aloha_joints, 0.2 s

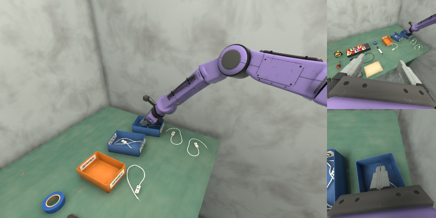R joints 110 63 1 60 5 1 136, 492 -769 38, 52 -45 -72, -53 -84 14, 1. L joints 127 51 71 121 101 34 -15, 487 6 403, 40 -75 -52, -91 -36 -19, 94. Torso joints 778. Camera 516 -58 540, -16 -85 -51, -98 18 0
[2.215, 0.893, 1.235, 2.104, 1.755, 0.591, -0.268, 1.00, 1.919, 1.099, 0.015, 1.043, 0.080, 0.017, 2.368, 0.01, 0.778]

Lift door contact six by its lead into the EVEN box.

[2.214, 0.893, 1.235, 2.104, 1.755, 0.591, -0.268, 1.00, 1.917, 1.102, 0.022, 1.041, 0.077, 0.014, 2.365, 0.04, 0.778]
